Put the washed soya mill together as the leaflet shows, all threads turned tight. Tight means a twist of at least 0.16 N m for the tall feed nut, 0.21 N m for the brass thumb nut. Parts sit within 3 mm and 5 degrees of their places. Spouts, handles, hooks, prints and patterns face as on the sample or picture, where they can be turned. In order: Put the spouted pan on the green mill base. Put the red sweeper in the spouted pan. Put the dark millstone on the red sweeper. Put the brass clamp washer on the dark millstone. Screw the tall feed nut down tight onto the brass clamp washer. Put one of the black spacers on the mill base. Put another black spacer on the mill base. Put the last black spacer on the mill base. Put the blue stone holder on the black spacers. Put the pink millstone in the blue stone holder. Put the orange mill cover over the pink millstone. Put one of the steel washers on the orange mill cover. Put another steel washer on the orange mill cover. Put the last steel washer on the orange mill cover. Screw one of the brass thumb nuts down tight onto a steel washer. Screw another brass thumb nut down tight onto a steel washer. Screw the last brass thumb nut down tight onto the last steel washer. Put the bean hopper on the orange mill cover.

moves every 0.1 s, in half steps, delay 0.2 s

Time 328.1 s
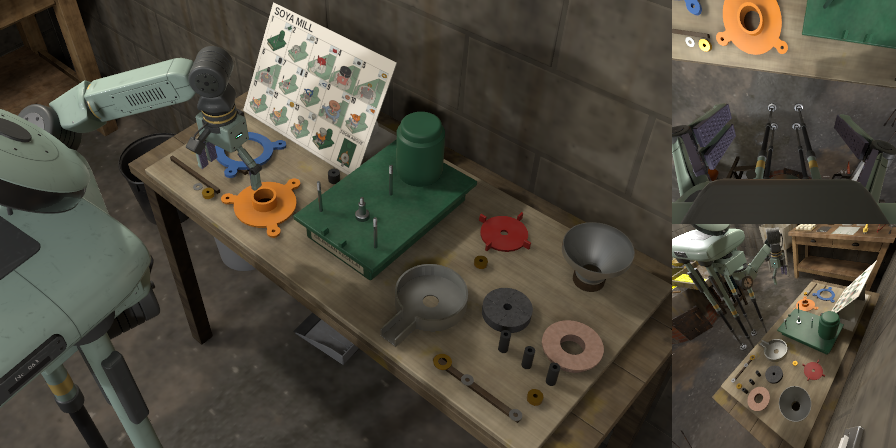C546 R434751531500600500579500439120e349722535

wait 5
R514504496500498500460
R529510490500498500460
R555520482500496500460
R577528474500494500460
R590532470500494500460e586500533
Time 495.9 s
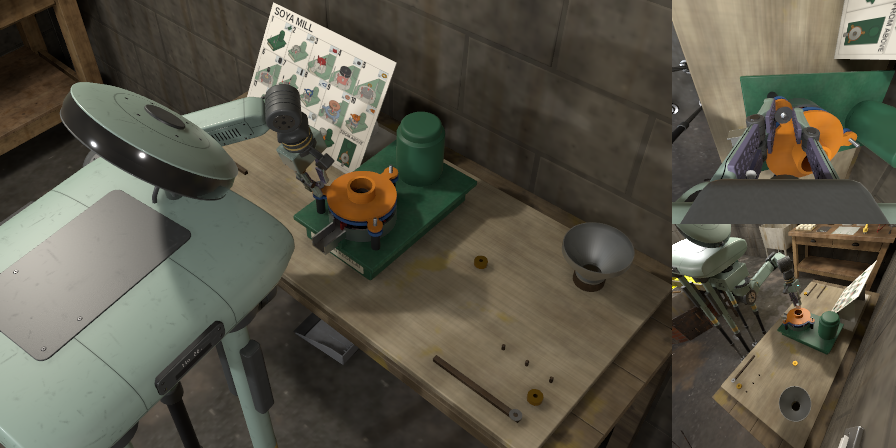C546 R475775550520596520567472569022e377744529

R500500500500500500500
hold
hold
hold
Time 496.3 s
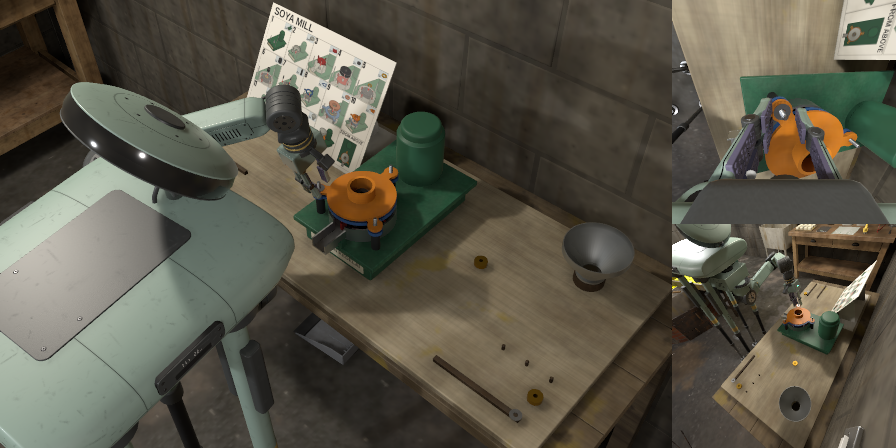C546 R475775550519596520567472568030e377744529

R500486500
R502470497
R512458484
R523458467499500502506
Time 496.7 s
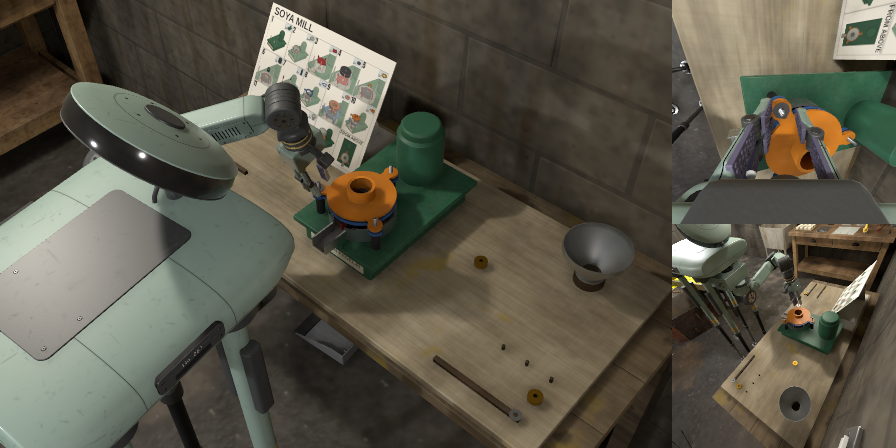C546 R475773550519596520567472568030e377743529

R539476447498500503500
R554496428495500503500
R562506419495500503500
R564506416495500503500
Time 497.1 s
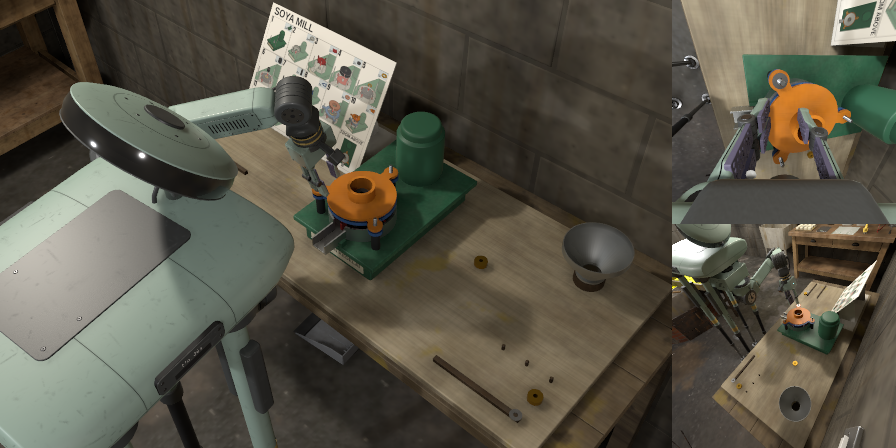C546 R481766541518596519567474569036e383735531

R565508414495500503500e587468541
R567512412495500503500e606490556
R564514416495502503500e614498552
R564516416495502503500e623500544
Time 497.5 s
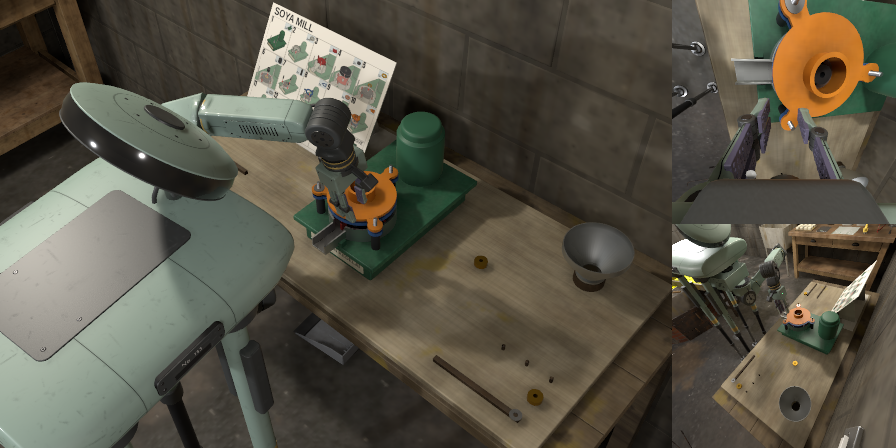C546 R495768522515598516568478570036e399725538

R564518416495500503500e631506537
R563520417496500502500e629502523
R564522416496500502500e633504513
R563524417495500503500e630506500
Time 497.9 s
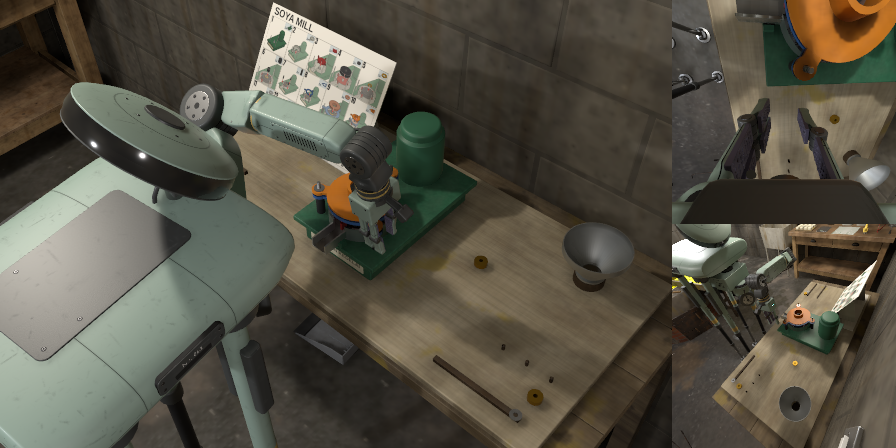C546 R510771504511599513569483570036e426724548

R562526419495500503500e629516492
R562526419496500502500e628520484
R563526417496500502500e615508471
R563524417496500502500e613516464
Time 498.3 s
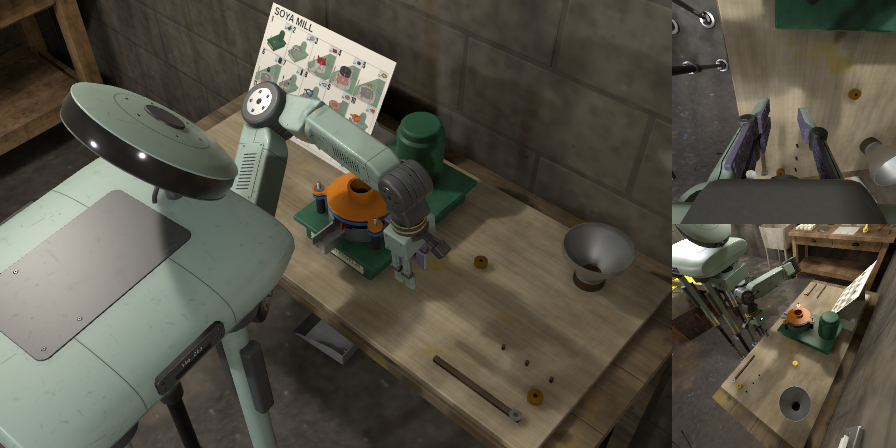C546 R523777485508599510569487571036e456725548

R563524417493500502500e613532460
R564526418493502502500e603526454
R564526418496502502500e590512444
R564526416496500502500
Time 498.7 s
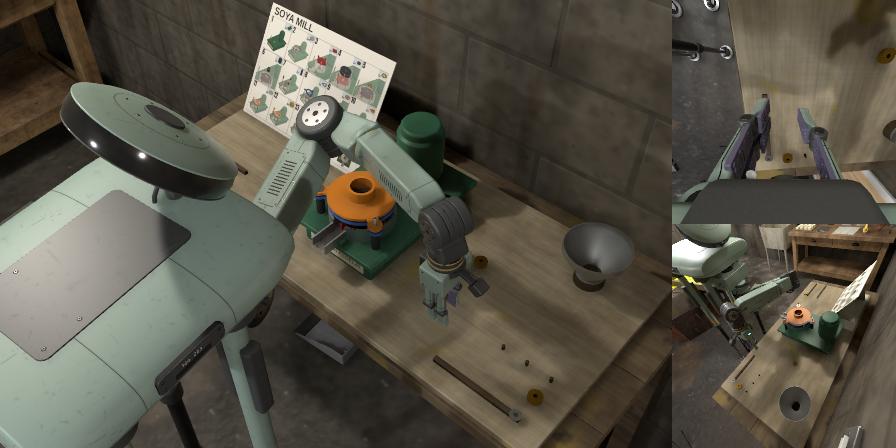C546 R537782467505600507569491571036e482729540

R563526417495500503500
R564526418493500502500
R565526421494500501500
R562526422496500502500
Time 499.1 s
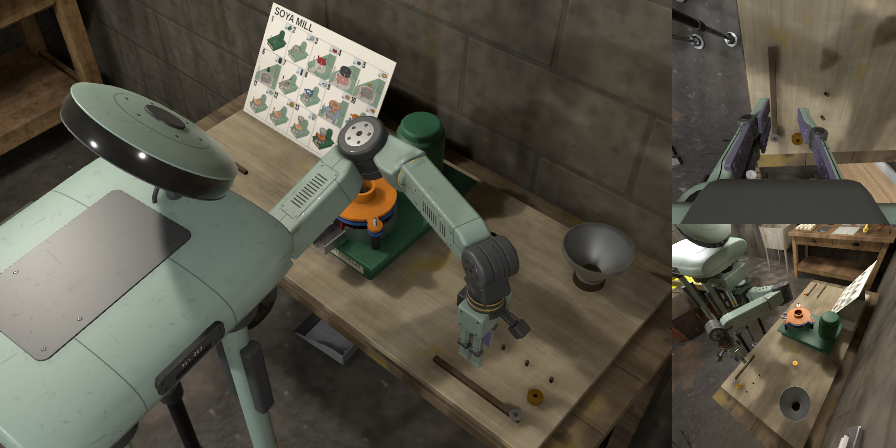C546 R551788448502600504570496571036e502732525

R553526433496500502500
R544528448
R527530473
R510528490498500499500
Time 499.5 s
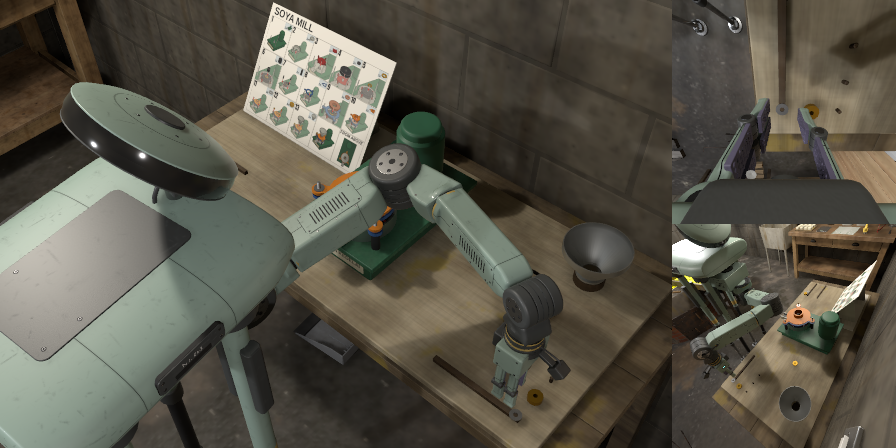C546 R563794432500600502570499572036e515736509

R503518500
R502506501
hold
hold
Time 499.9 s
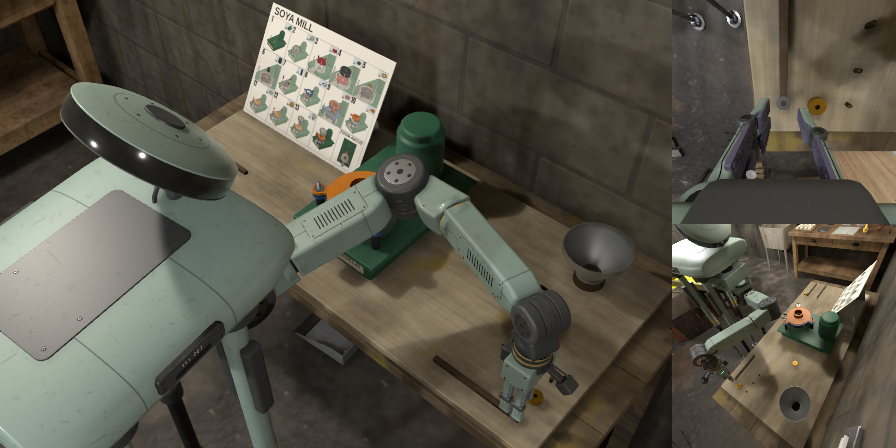C546 R565799429500600501570499572036e518739506

hold
R499508502
R499518502499500502500
R500532500
R500542500
R498536499
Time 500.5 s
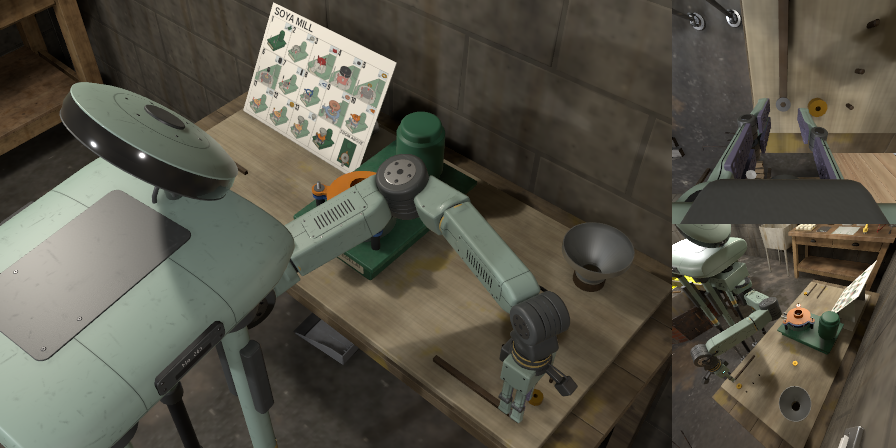C546 R565800429500600501570500572036e518740506

R499524502498500499484
R500512500
R500506500
hold
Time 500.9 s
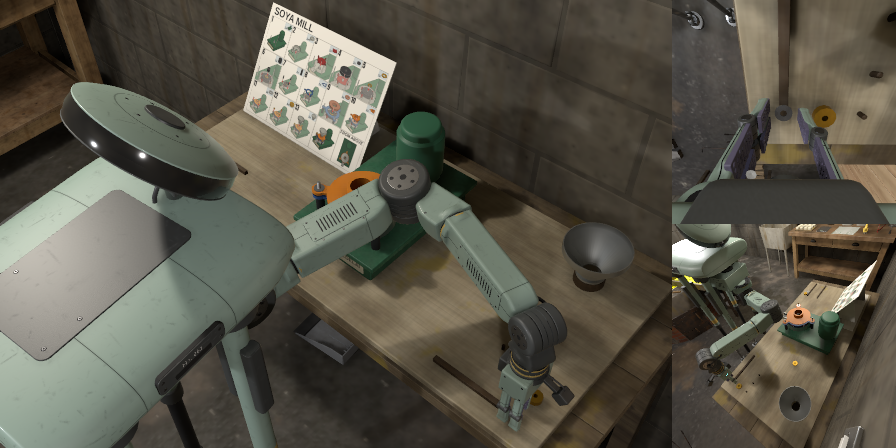C546 R565808429500600500570500572036e519743507

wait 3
R500500500500500500497
hold
hold
R499488502
R494474508
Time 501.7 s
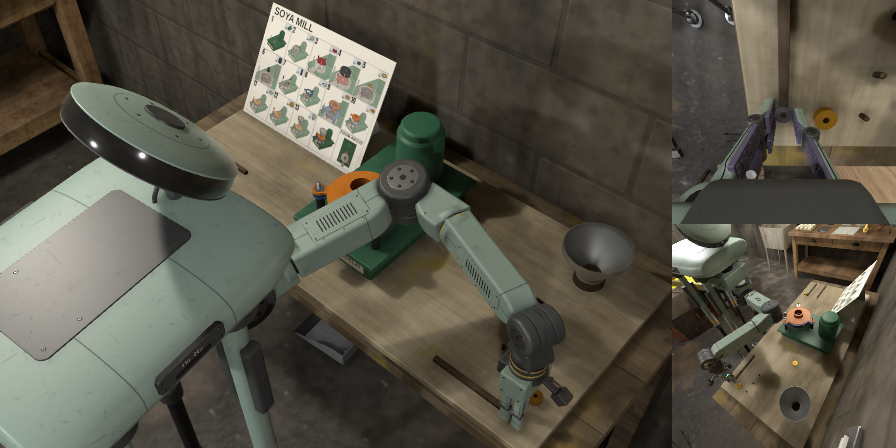C546 R565809429500600500570500572022e519744507

R483464528
R469462549
R457464568
R449468577
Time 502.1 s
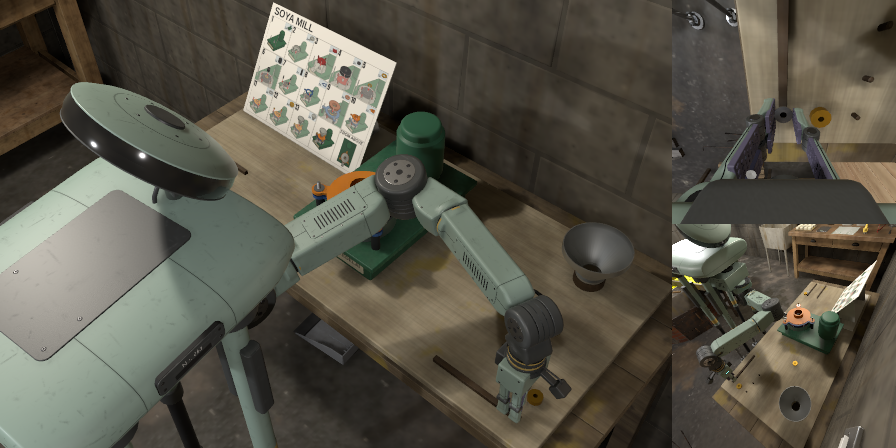C546 R563804432500600500570500572022e517741510

R446466582
R447466580e434490568
R446466582e431496565
R447468583
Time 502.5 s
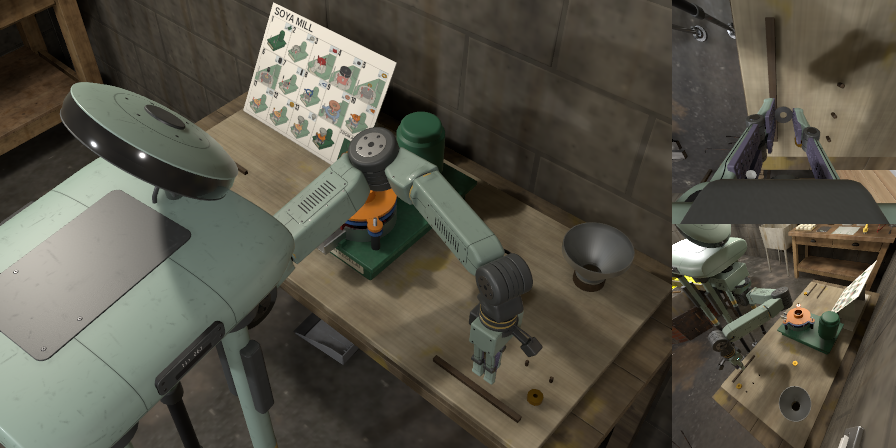C546 R553796448501600499570500572022e504737525

R447468583
R447466583
R446466582
R446466585
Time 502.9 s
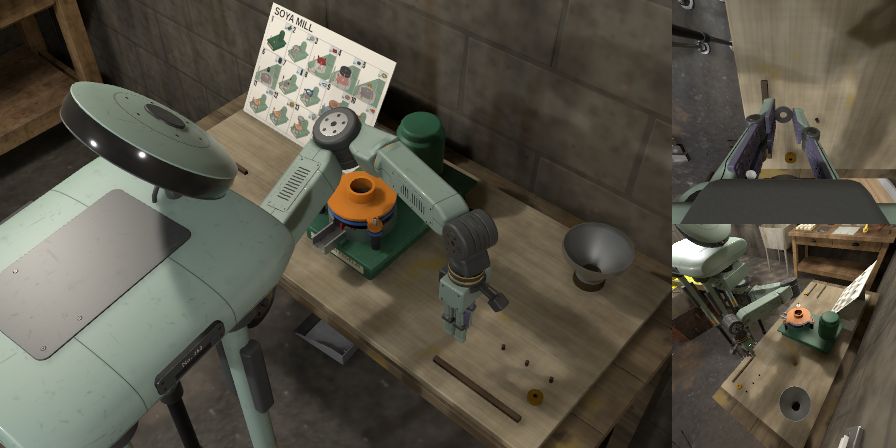C546 R541789466501600499570500572022e487735539

R447466583
R447468580
R446466582
R446466585e398486513
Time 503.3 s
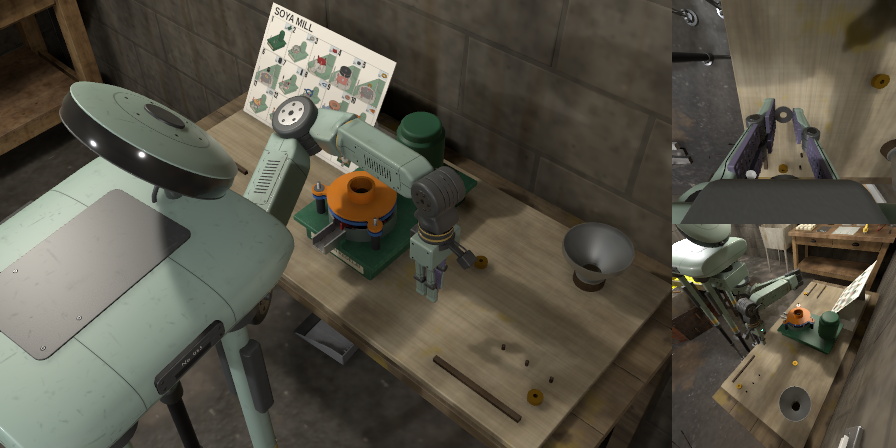C546 R529781484501600499570500572022e467736549

R447468583e398484506
R447466580e400482498
R448466582e402480492
R451468578e416490490
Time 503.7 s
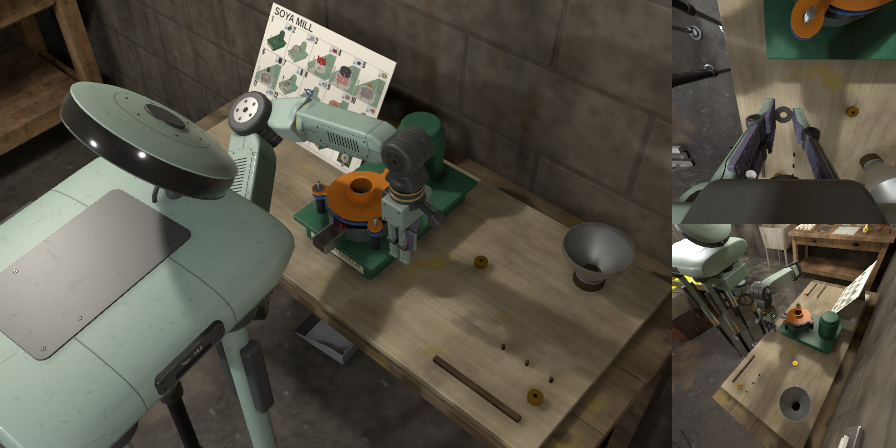C546 R517774503501600499570500572022e445735553

R460482560e435492489
R471494546e446484485
R485510526e469490491
R494520511e488504499
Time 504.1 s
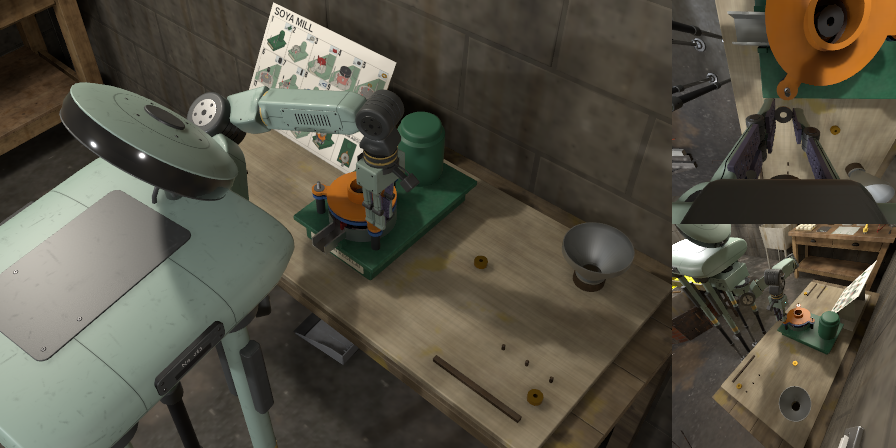C546 R507768519500600499570500572022e426732551

R499516502e497504500
R500506500
hold
hold
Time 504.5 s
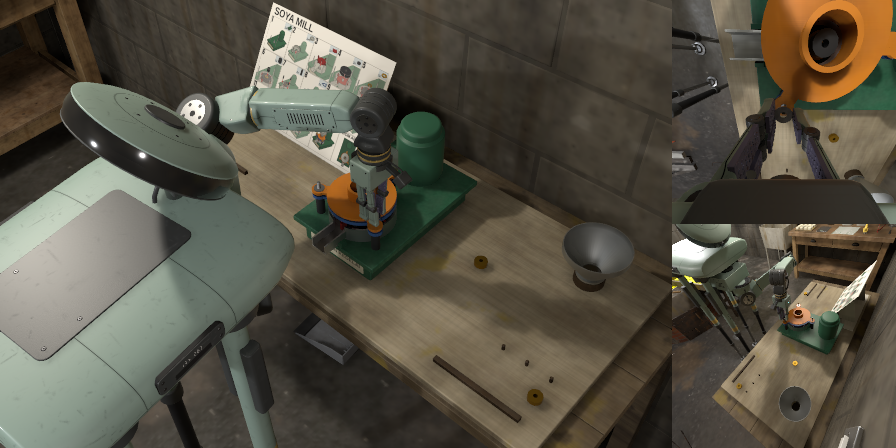C546 R505770522500600499570500572022e421732550

R502502501
R502504501
R500508500
R500510500
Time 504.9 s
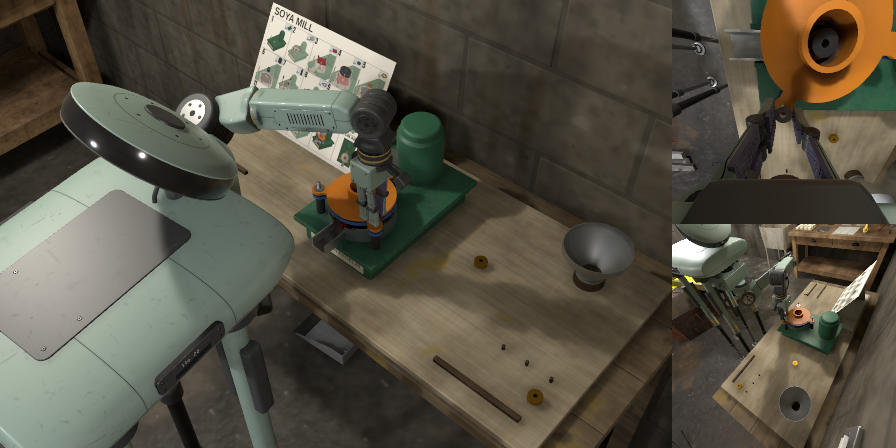C546 R505771522500600500570500572022e421732550

R500510500
R500512500
R500512500
R500510500
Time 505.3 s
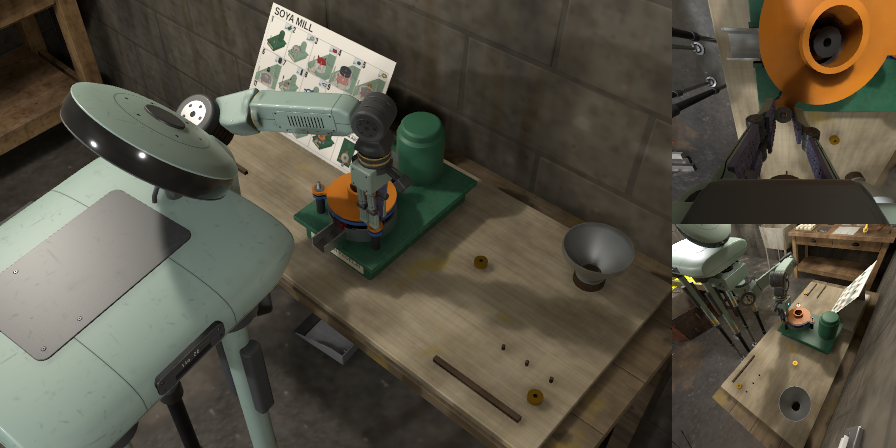C546 R505773522500600500570500572022e421733550

R500510500
R500512500
R500508500
hold
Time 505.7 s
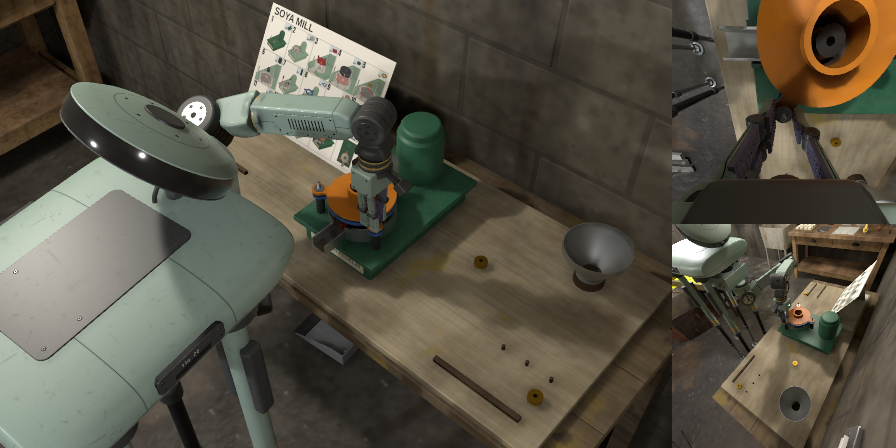C546 R505775522500600500570500572022e421734551

R500500500
hold
R500500500500500500508
hold
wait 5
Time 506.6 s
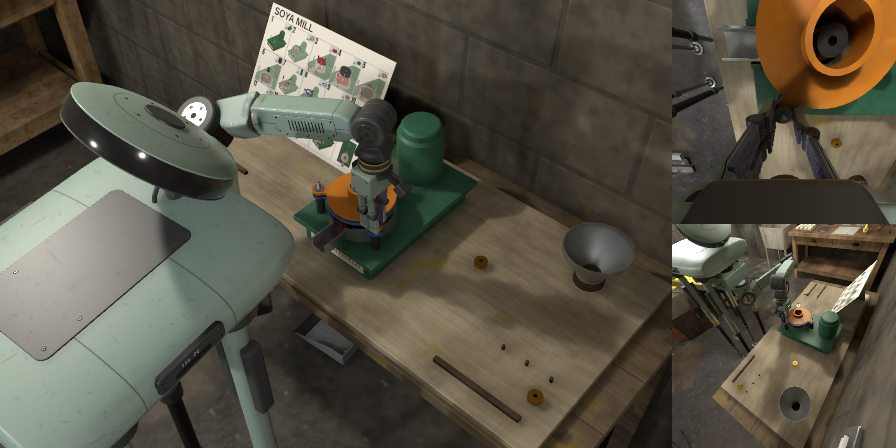C546 R505776522500600500570500572022e421734551

hold
hold
hold
R499486502
R495470503
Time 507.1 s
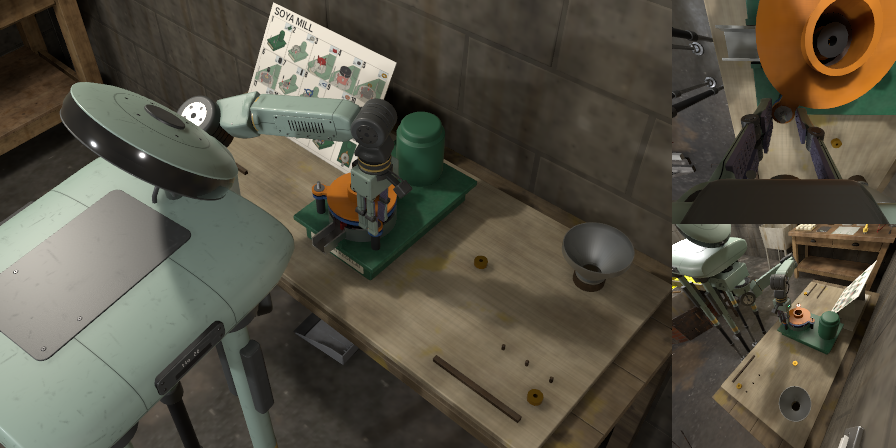C546 R505776522500600500570500572030e421734551

R480462512500500503500
R459460523501500506503
R436474539501500506500e437488476
R416490551501500508500e416486464
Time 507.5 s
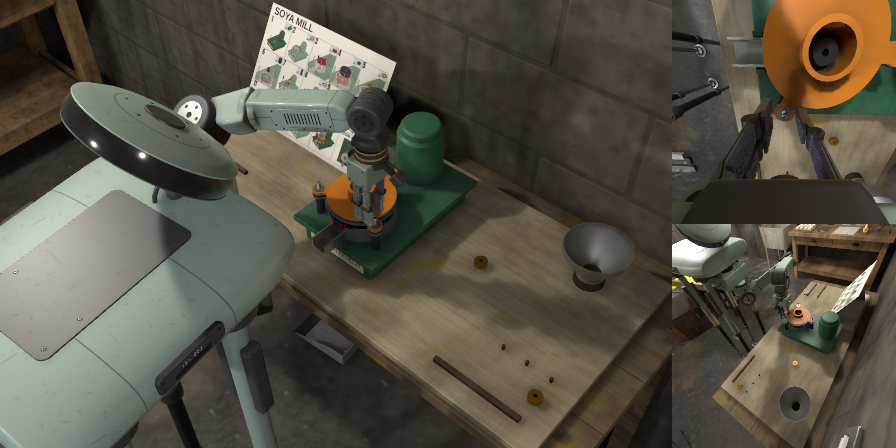C546 R502769524499600500570501572030e420732550

R408500555503498510500e409482454
R408502555503498510500e414486450
R408506555501500511500e425500456
R410510556501500511500e430492450
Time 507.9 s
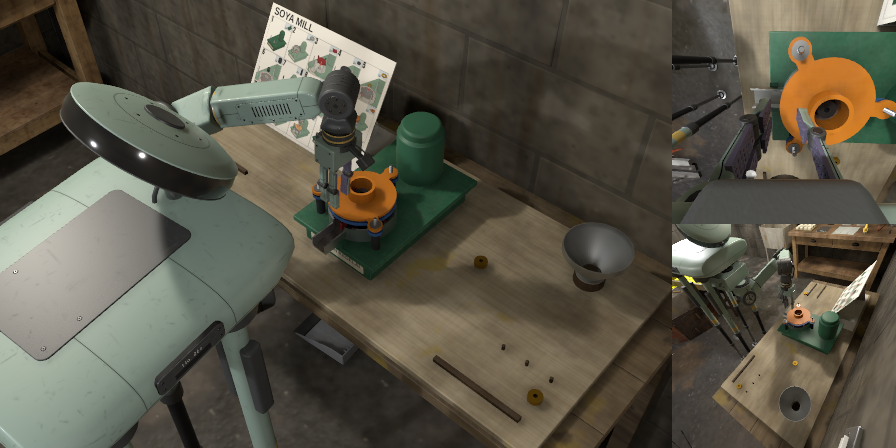C546 R483767535493600501569504572033e403730542

R410516556503500510500e434498451
R407520557503498510500e440496447
R411528555503498510500e447496448
R411532555503500510500e452508457
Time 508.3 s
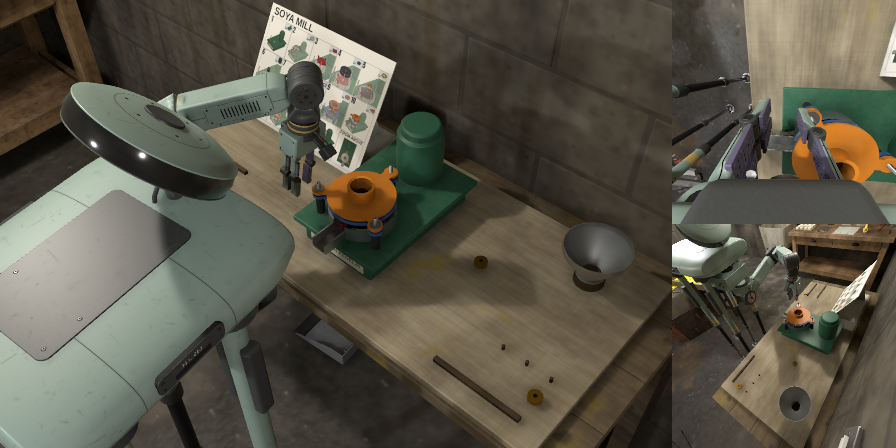C546 R463770548486599502569508572033e386729531

R414536554503500510500e459504458
R415538553503500510500e466492456
R416538551504500508500e470504464
R414538554504500508500
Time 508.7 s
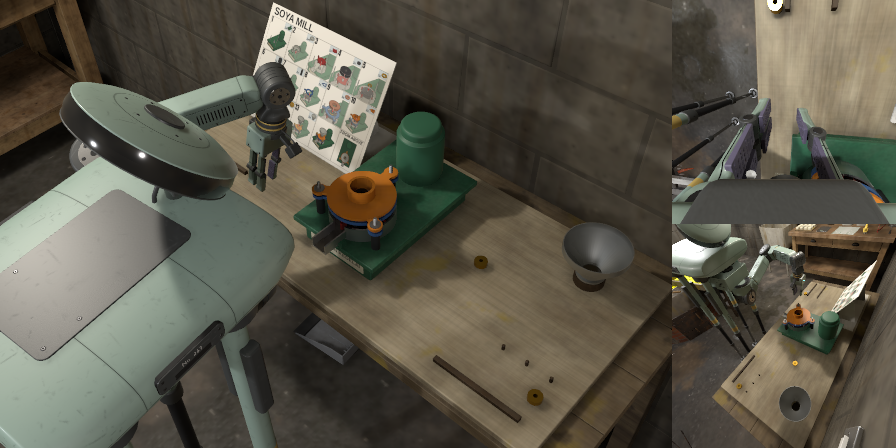C546 R443777560480598503567512573033e376730521

R414540554503500510500
R415540553503498510500
R415540553503498510500
R417538554504500508500
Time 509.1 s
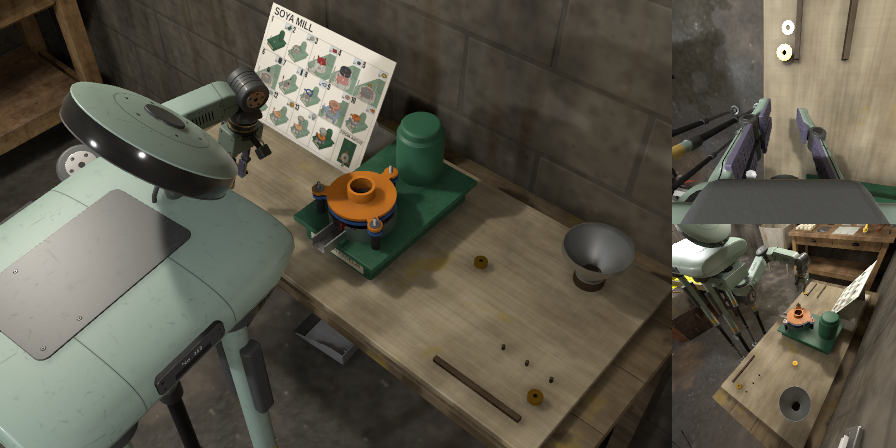C546 R424786571473596504566516573033e369733515

R417538554504500508500
R418540552503500510500
R427540547504500508500
R442538538503500505500
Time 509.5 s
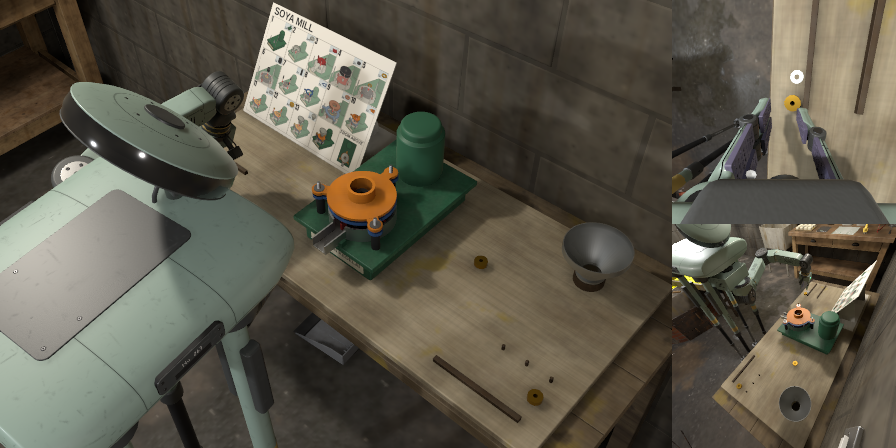C546 R405794583467594504564519574033e366738512

R467534522502500504500
R490532510
R501520506
hold
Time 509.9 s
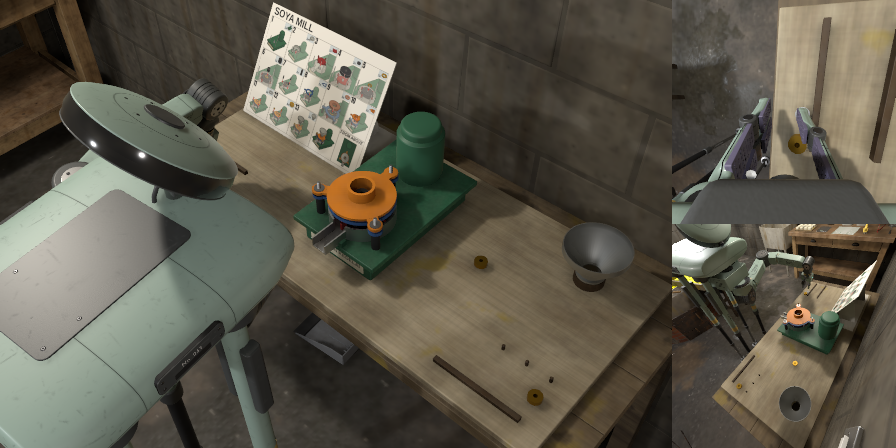C546 R394802589464593505563521574033e365741512

hold
R501500498
R501502498
R500510500502500501500
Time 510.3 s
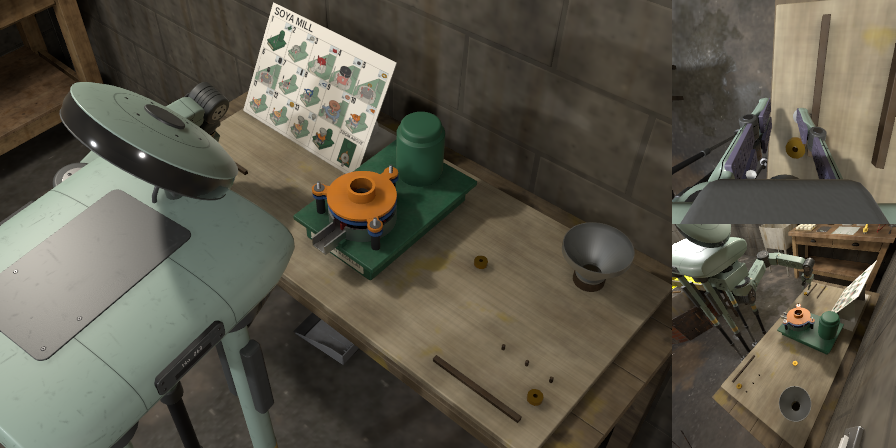C546 R394804590464593505564520574033e365743512

R500520500
R501526498
R500524497
R492514491
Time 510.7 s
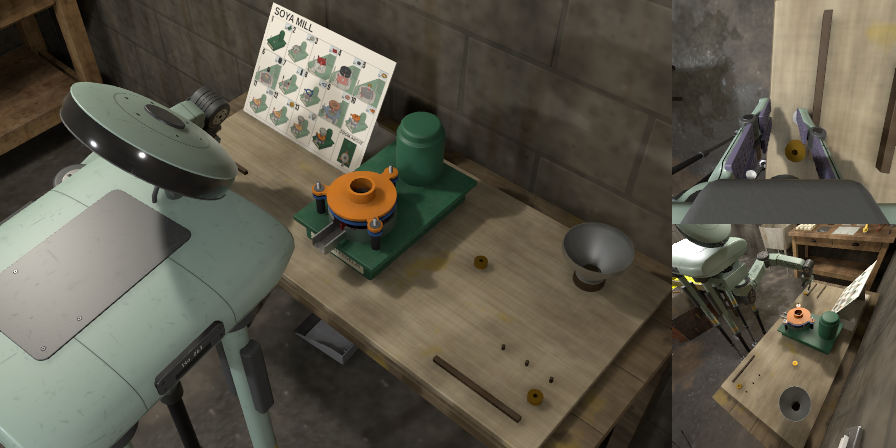C546 R394807589463593506563520575033e364743512

R482506484
R476504476
R473504473
R473504473
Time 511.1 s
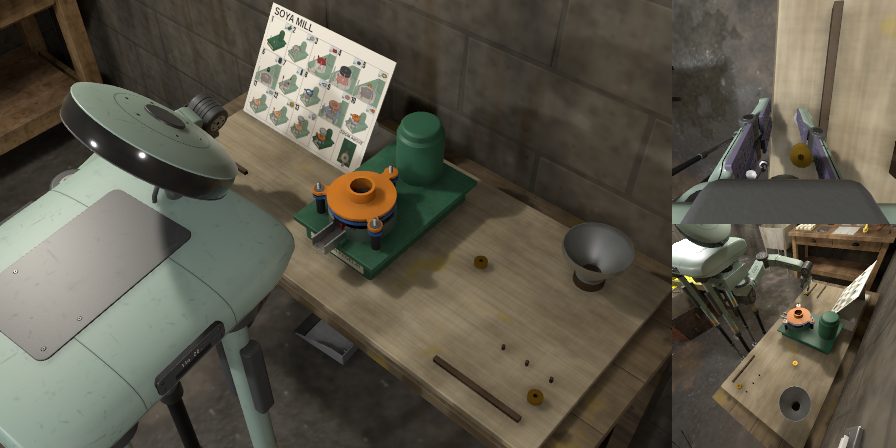C546 R392809587463593507564520575033e363745510

R479504478
R488504486
hold
R498504499
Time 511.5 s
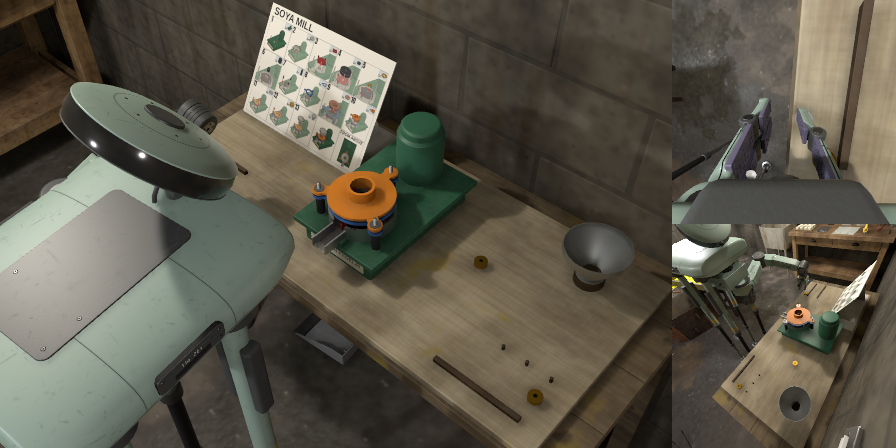C546 R387809582464593507564519575033e360744504

hold
R498504499500500500500
R495504496
R492504494
R494504495
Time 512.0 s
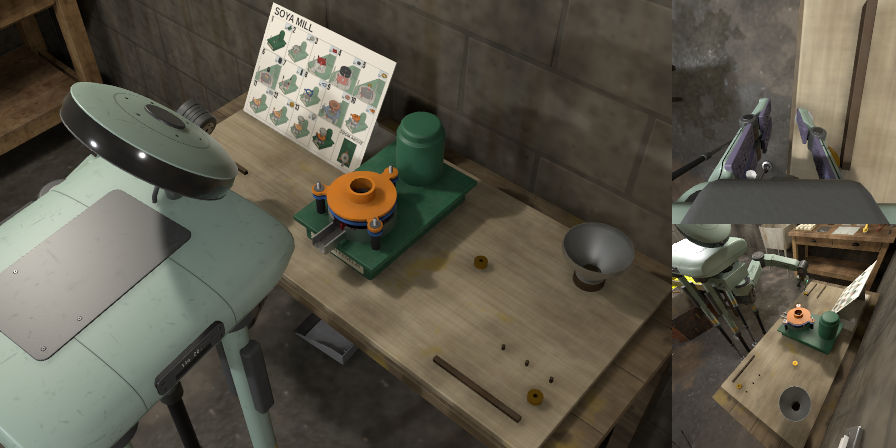C546 R387809582464593507564519575033e359744503

hold
R498504499
hold
Re499510502
Re494526501
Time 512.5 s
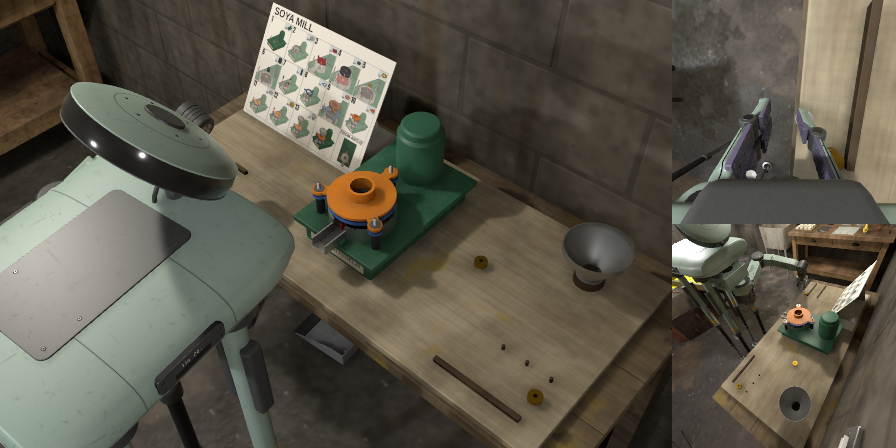C546 R386809581464593507564519575033e359744501

Re493538502
Re495546506
R500498500498500499500e496540505
R500484500500500497500
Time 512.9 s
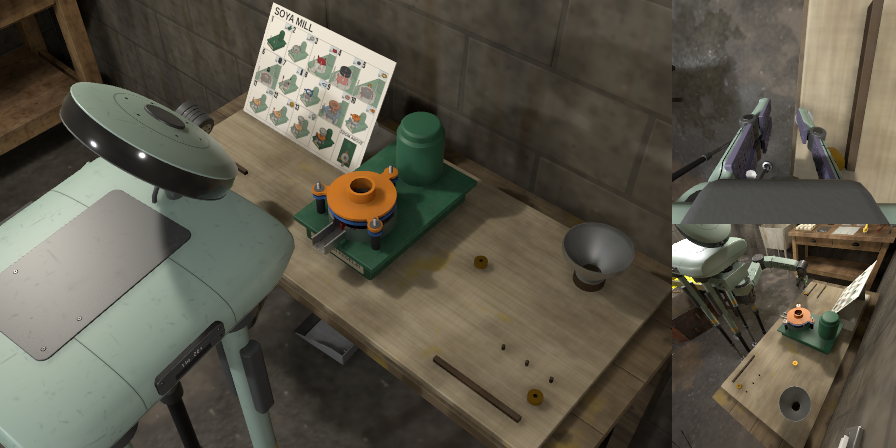C546 R386809581464593507564519575033e358748502

R500474503501502488500
R505474504504504475500
R505482507508506461500
R508486509512508446500
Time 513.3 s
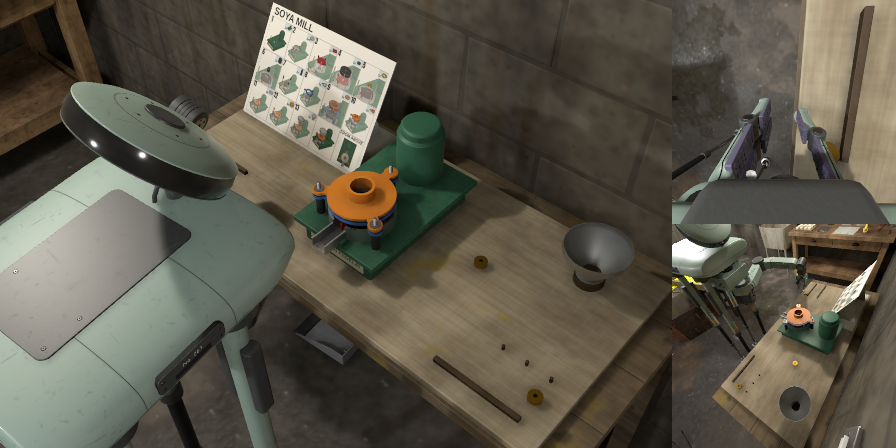C546 R386805581470595508566514574033e357753501

R508488509515508443500
R507496508513506454500
R503508505508504468500
R502522504504502485500e500544490
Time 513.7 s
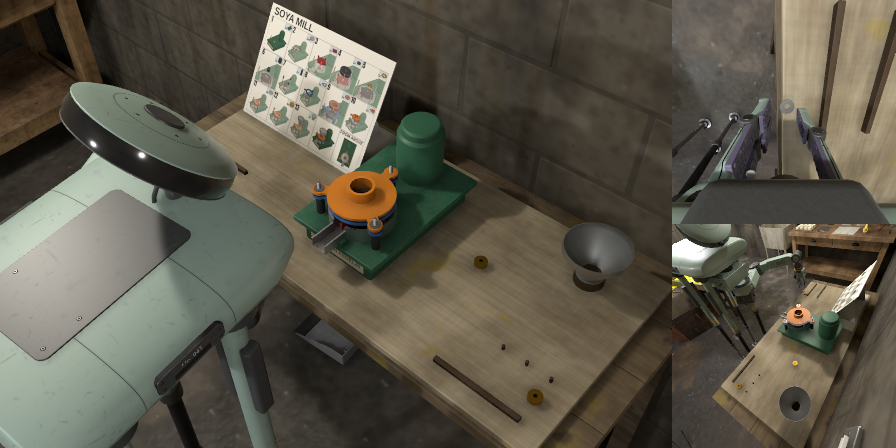C546 R388802583508598518569482570033e353763491

R500522503501500496500e502540497
R500512500e503524502
R500502500500500500500e502508501
hold
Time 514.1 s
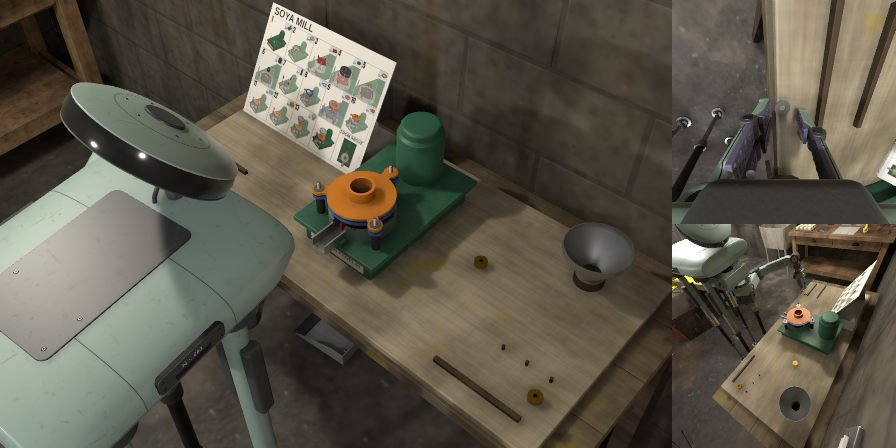C546 R388806584519596520567472569033e353773488

hold
R502514501
R506526502
R508528503
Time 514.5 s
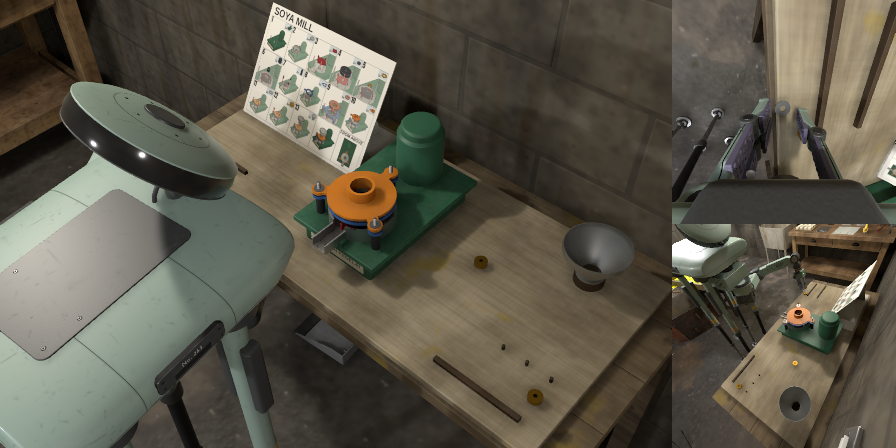C546 R388806584519596520567472569033e353774488

R505524504
R502514504
hold
R500502500
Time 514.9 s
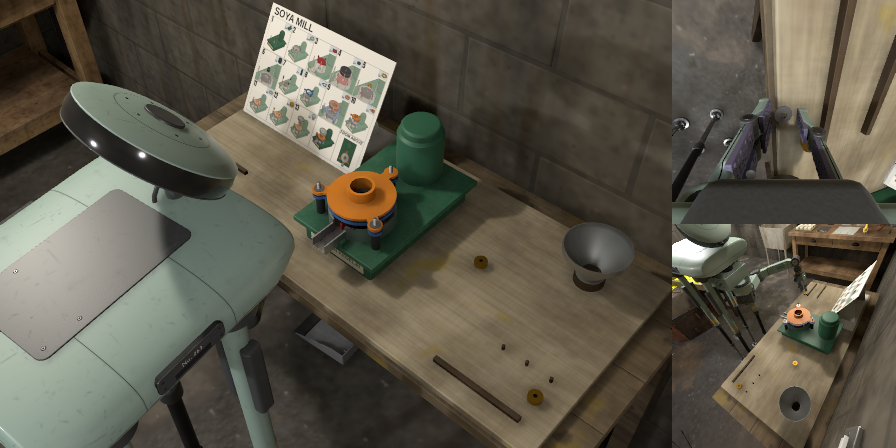C546 R389812584519596520567472569033e353777488

R498500499500500500488
R500500500
hold
hold
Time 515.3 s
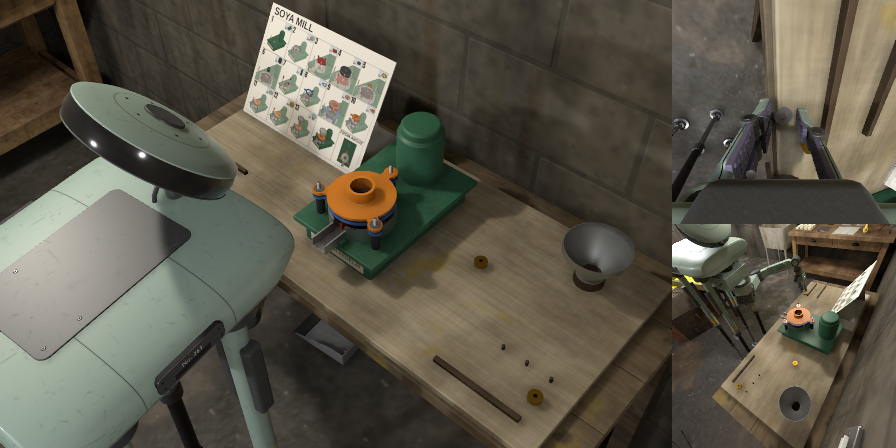C546 R389812585519596520567472569029e354777488

R498502499500500500497
hold
hold
R500502500500500500496
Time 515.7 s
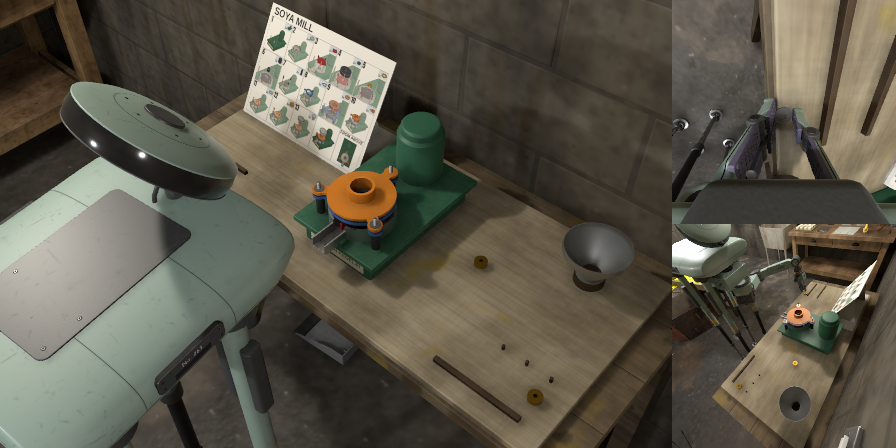C546 R389812585519596520567472568021e354777488

R500502500500500500509
R500500500
R500488500
R503470500
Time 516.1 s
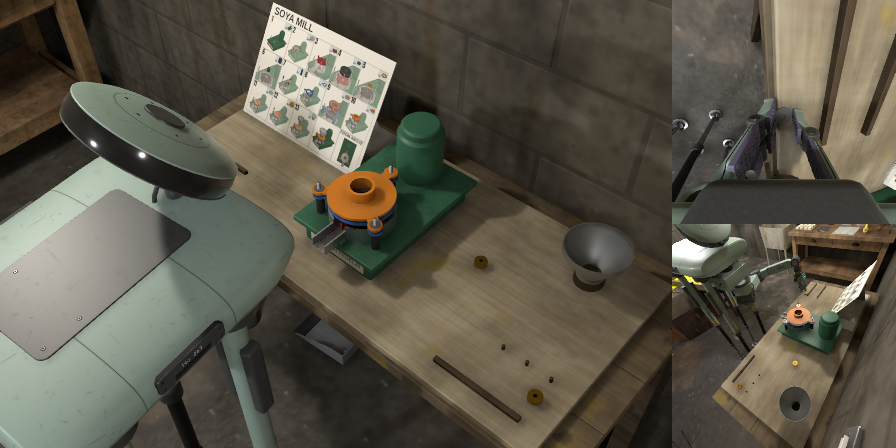C546 R389812585519596521567472568021e354777488

R515450497499506502500
R535438494498512503500
R564444490499522504500
R591458485499532504500
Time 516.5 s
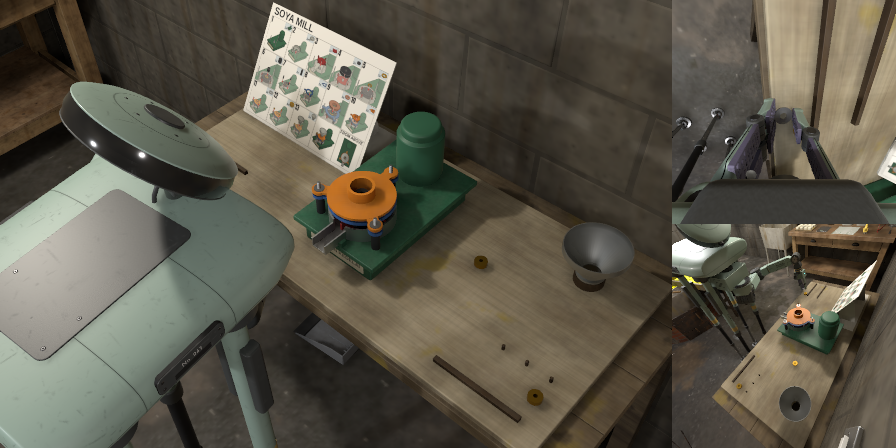C546 R392804584519596519569473567021e353774490

R600468483496538505500
R602470481496538505500
R603468482498538503500
R602468481499536502500
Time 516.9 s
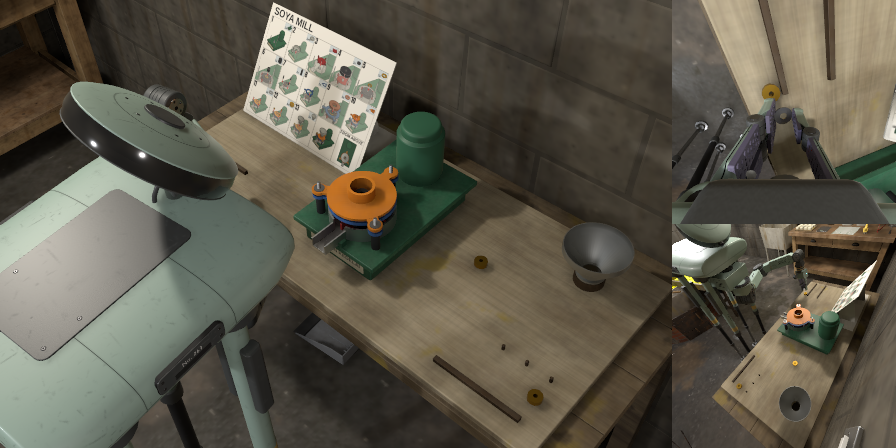C546 R411795581519597513585477548021e355767498

R603470482499536502500
R603470482497538500500e534456557
R603468482497538500500e541442558
R603468482497538500500e544452558
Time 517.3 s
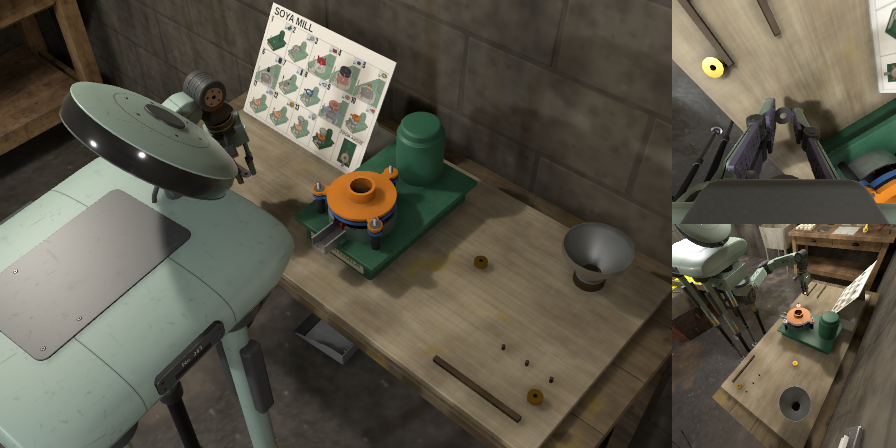C546 R434788577519598507595480523021e361761511

R600470483498538499500e553474565
R603468482498538499500e559482567
R605470483497538498500e566478565
R603470482498536496500
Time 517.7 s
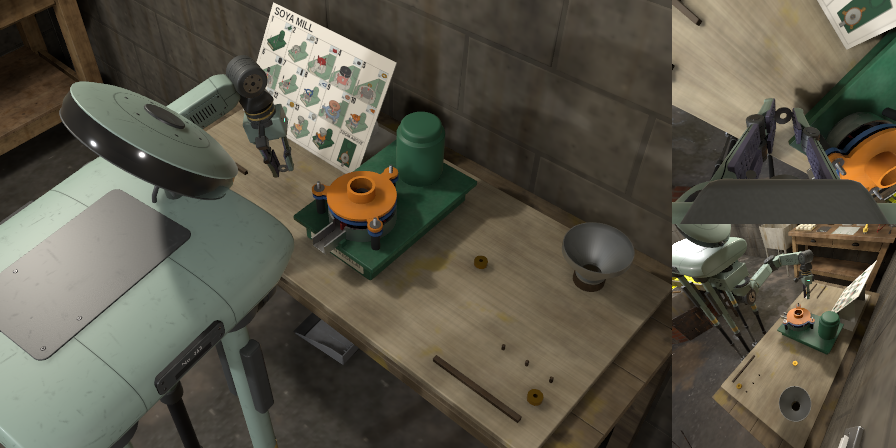C546 R457781573520598499598480494021e371751524

R603470482498536496500
R603472482498538496500
R603474482499538494500
R603474482499536494500
